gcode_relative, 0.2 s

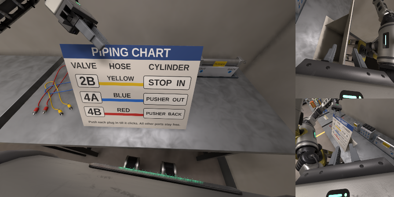R 255 -335 402, 30 83 -47, 94 -34 0, 28. L 391 180 261, -30 -70 -64, -86 -9 50, 50. Base. Head 8 53. Camera 113 10 402, 59 8 -80, 14 -99 0

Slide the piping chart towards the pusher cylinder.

T2 G91 G1 X-4.2 Y-10.0 Z-8.9
